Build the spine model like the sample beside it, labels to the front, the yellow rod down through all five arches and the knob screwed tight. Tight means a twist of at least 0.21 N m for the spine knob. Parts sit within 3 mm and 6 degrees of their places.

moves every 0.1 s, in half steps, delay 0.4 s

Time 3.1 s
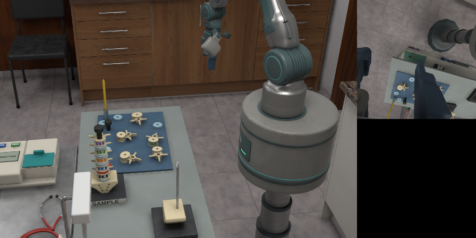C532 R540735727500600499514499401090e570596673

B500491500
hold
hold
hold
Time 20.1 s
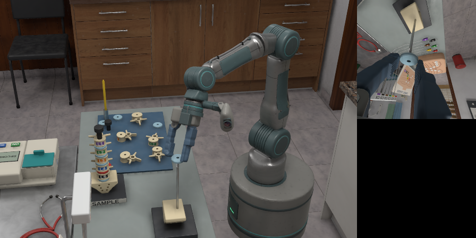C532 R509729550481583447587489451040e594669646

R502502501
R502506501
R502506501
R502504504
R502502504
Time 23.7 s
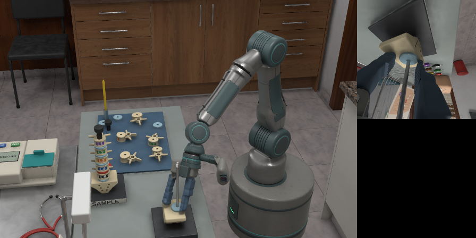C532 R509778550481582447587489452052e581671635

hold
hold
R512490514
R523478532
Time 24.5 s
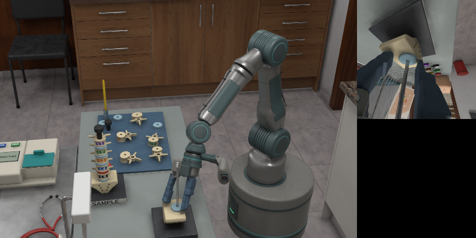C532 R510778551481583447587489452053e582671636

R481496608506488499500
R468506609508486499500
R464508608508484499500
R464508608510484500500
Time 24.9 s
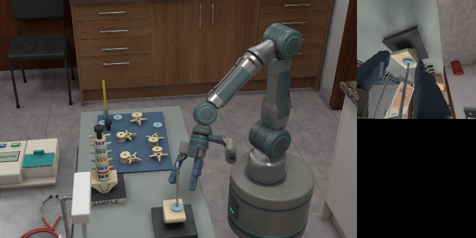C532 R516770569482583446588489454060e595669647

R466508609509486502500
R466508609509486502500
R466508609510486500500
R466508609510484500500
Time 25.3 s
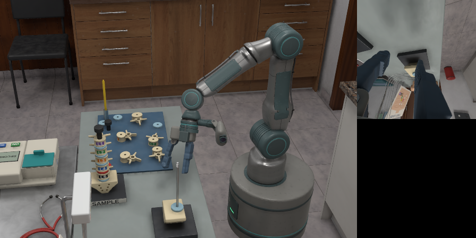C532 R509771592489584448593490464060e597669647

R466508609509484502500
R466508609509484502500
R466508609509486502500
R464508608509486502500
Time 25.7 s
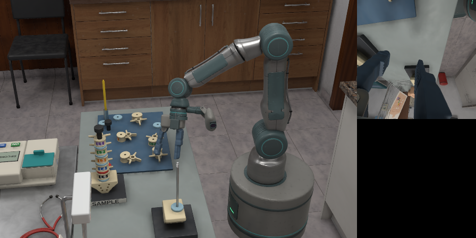C532 R502772615494587451596492475060e590669647

R465508606509484502500
R464508608509484502500
R466506609509486502500
R466506609509486502500
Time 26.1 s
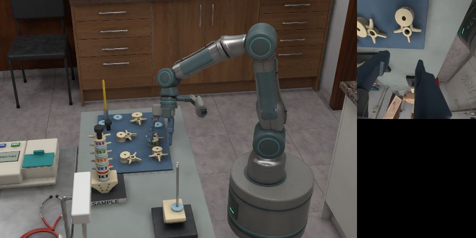C532 R494774638498589454599495486060e578671650

R464508608509484502500
R464508608509484502500
R465508606508486503500
R465506606508486503500
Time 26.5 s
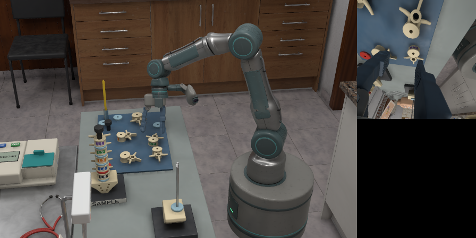C532 R486776662502591458600496497060e566674657

R465506606508484503500
R462508607508484503500
R465510606508486503500
R468512603508486503500
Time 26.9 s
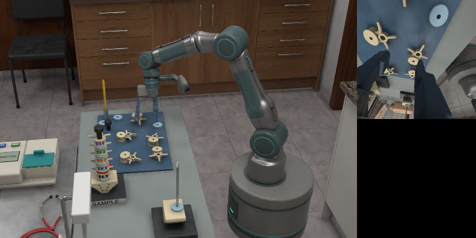C532 R479778685506592462600498509060e555680667

R471518588506488505500
R477528568505490504500
R485534544503494502500
R492534524503496502500
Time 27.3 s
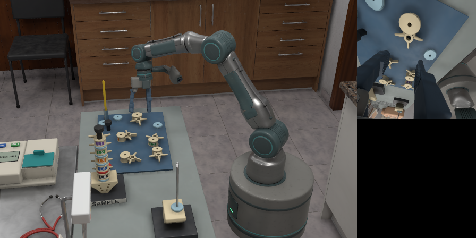C532 R471780708508594467598499520060e544689679

R498520509
hold
hold
hold
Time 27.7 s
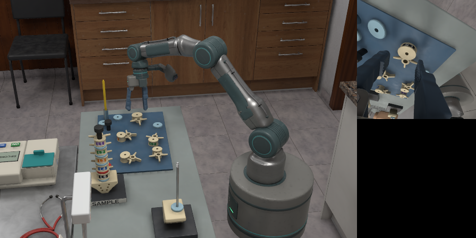C532 R466786721508595469596500527060e537698688

hold
hold
R501498496
R502498494
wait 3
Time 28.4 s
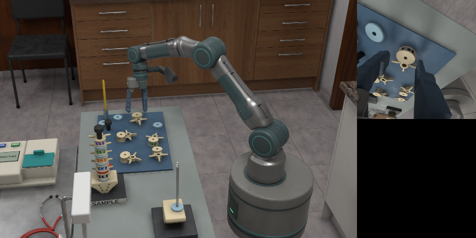C532 R466788722508595470596501527060e536699689

R500514500
R498532499
R498534499
R501522498
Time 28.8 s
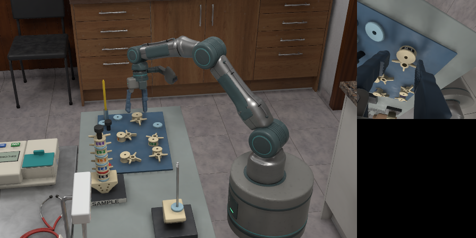C532 R466788722508595470596501527060e536699688

R501508498
hold
hold
R503498500500500500482
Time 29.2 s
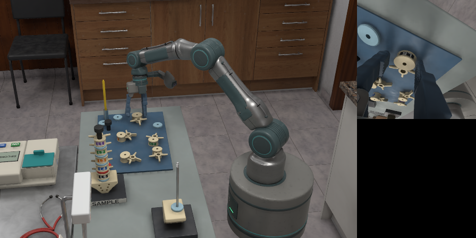C532 R465794722508595470596501527060e535701689

hold
hold
hold
hold
hold
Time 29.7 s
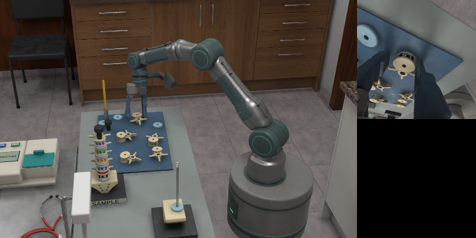C532 R465795722508595470596501527060e534702690

hold
R502496497500500500490
hold
hold
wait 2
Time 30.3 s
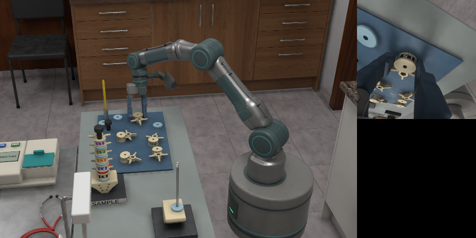C532 R465795722508595470596501527049e534702690

hold
R502480497
R506460489500502500500
R508446469500508500500
R514440448500514500500
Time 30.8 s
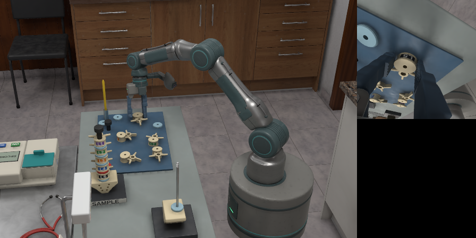C532 R465795722508595470596500527049e534702690

R519444424500520500500
R523450410500524500500
R525456404500526500500
R525458404497528500500
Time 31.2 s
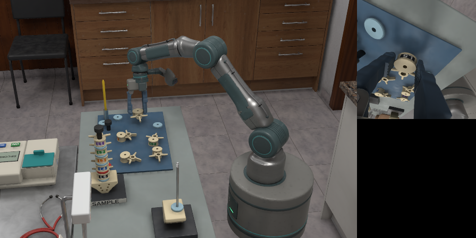C532 R466787717507595470597500523049e537698687

R523458402497528500500
R523456402497526500500
R524456401497526500500
R525458404497526500500
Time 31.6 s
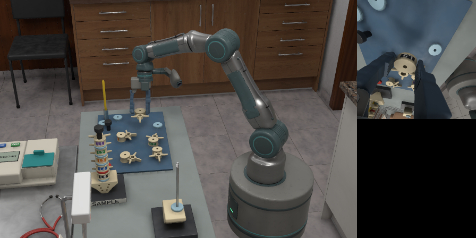C532 R471777698501595470600500504049e547686674

R525458404497526500500
R523458402497526500500
R523456402500526500500
R525456404500526500500
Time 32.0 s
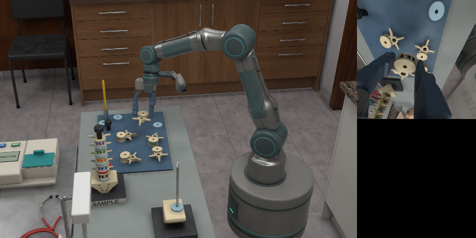C532 R476768677495595470599500483049e561677662

R525458404497526500500
R523458402497526500500
R522456404497526500500
R525456404497526500500
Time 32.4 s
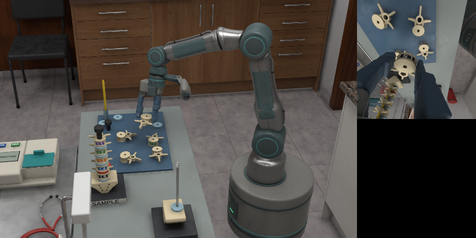C532 R480760656489595472593500463049e575672652

R525458404497526500500
R523458402497526500500
R522458404497526500500
R524456405499526502500
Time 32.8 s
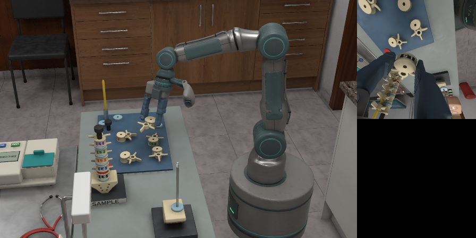C532 R485751635483595475583500445049e588670647

R524456405499526502500
R524458405497524500500
R522458404496524499500
R524458405497526500500
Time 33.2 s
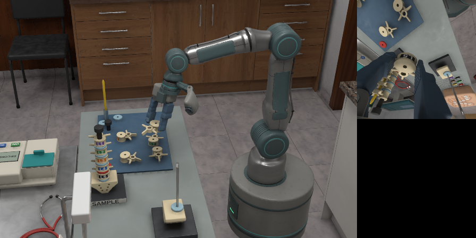C532 R490742614478595479570500429049e596669647

R524458405497526500500
R524456405497526500500
R524456405497526500500
R525458406497526500500
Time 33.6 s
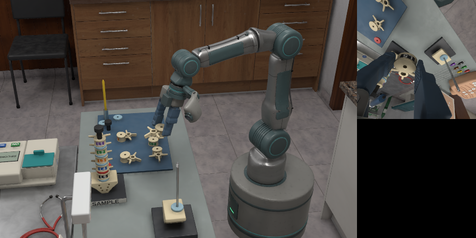C532 R495734593474595484555500416049e596669647

R525460406497526500500
R524462411497526500500
R520470423497522500500
R517480438498518499500
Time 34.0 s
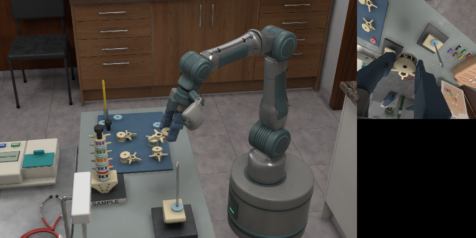C532 R500725572471595490536501407049e590670643

R512498461498512499500
R507512480497506500500
R505510494499502502500
hold
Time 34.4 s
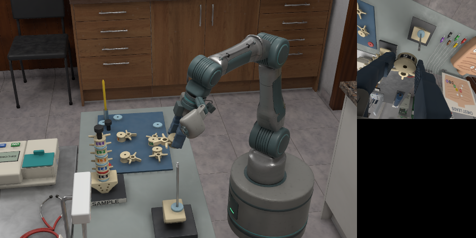C532 R504718553469595495518500402049e583671632

hold
hold
hold
hold
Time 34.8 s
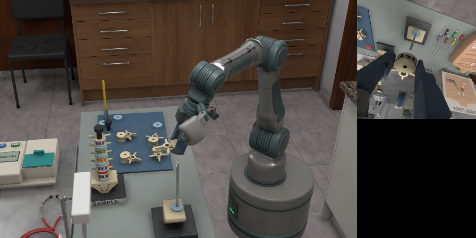C532 R506720548469595496514500401049e581672627

R502496504
R502496507
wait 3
R502514504
R503530502501500498500
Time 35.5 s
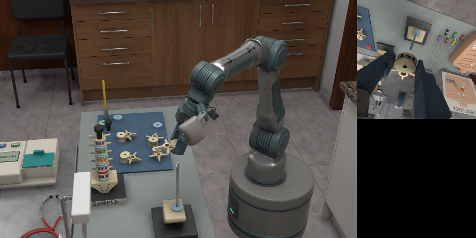C532 R506720548469595496514500401049e581672627

R503538502
R503536502500500497500
R503528502
R503520502
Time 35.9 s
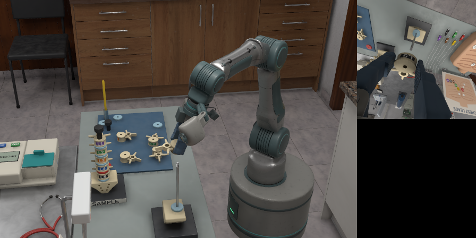C532 R506721549469595496514500401049e581672628

R503510502
hold
hold
R503504502
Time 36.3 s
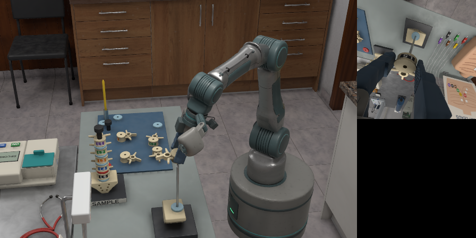C532 R506729549471596496514500401049e581672628

R503512502
R502518501
R500522503
R500536503
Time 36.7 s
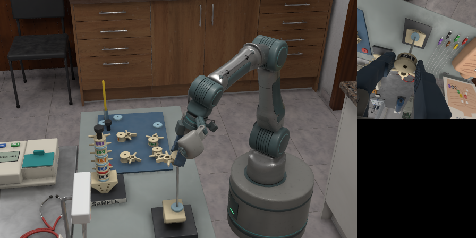C532 R506731549471596496514500401049e581672628

R503548502
R502556501
R502558501
R502560501500498500500
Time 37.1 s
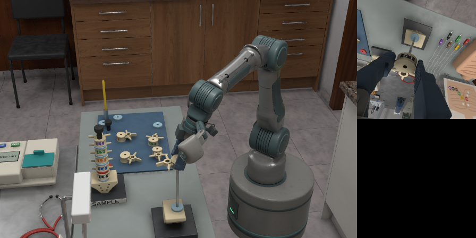C532 R506735549471596496514500401049e581672628

R503558502
R502558501
R502558501
R502558501
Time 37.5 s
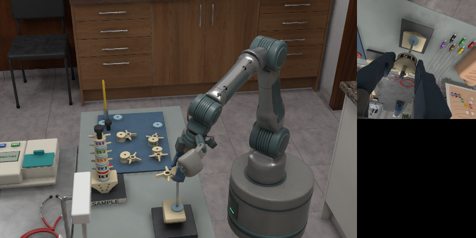C532 R506748549471596496514500401049e581672627

R502558501
R502554501
R502544501
R502532501
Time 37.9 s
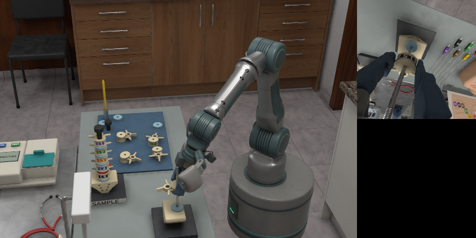C532 R506761549471596496515500401049e579673625

R502520501
R502506501
hold
hold
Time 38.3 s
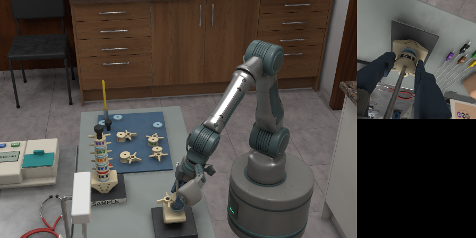C532 R506774549471596496514500401049e577674622

R502498501500500500512
hold
hold
R502496501
R502496501
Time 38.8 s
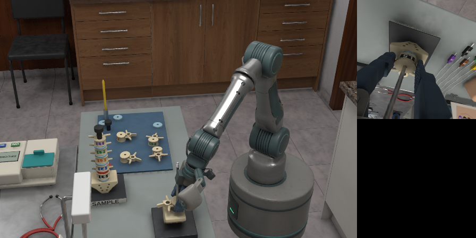C532 R506777549471596496514500401049e576674621

R502496497
hold
hold
hold
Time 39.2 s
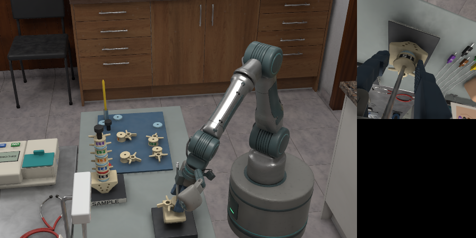C532 R506777548471596496515501401061e576675621

R513482502
R526464505
R542440507
R554426511
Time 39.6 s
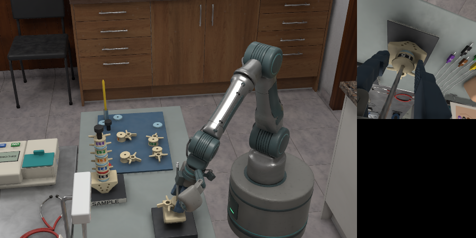C532 R506777548471596496514501401061e576675620

R562414511
R563412512
R554414518500498500500
R534420531499496502500
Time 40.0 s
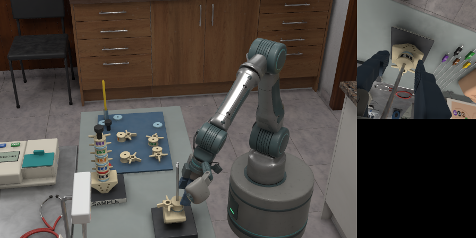C532 R513768548471596496515501401061e580673624

R488452549498494503500
R442488564496490505500
R417508570496488505500
R414510571495488506500
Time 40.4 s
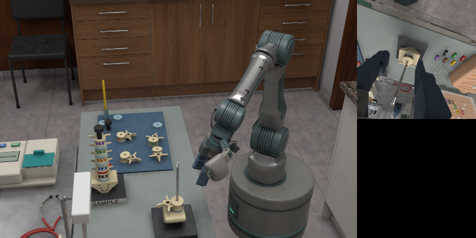C532 R525749551470595495516500401061e589670635

R416510569497490508500
R418510569497490508500
R417510570496490509500
R416510569496490509500
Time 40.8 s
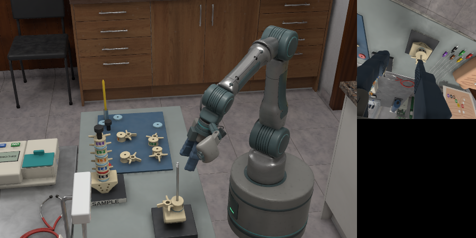C532 R512747565468594490523498403061e592669643

R416510569497490508500
R416512569497488508500
R417514570497488508500
R417514570497490508492
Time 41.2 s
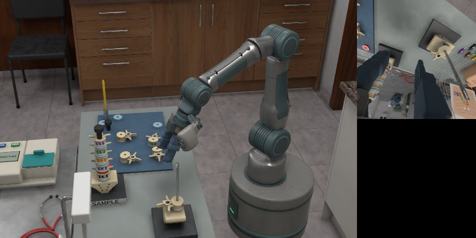C532 R494749580464592483532495405061e593669645

R417516568495490506500
R417520568495490506500
R417524568494490508500
R421526566495490506500
